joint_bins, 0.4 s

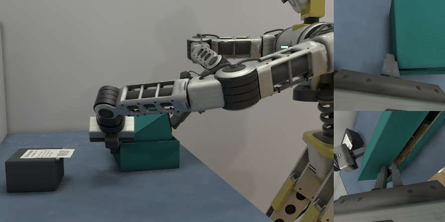R joints 90 11 -102 113 -137 80 140, 434 60 114, 64 18 -75, -31 -83 -47, 14. L joints 71 30 -76 49 -61 69 -79, 593 141 57, 6 -70 -71, -100 -9 0, 0. Torso joints 376. Base. Camera 431 1190 329, 2 -99 -16, -100 -2 0

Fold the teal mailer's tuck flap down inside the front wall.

120 127 126 126 135 127 125 32 128 128 128 128 128 128 128 0 128 128 128 128
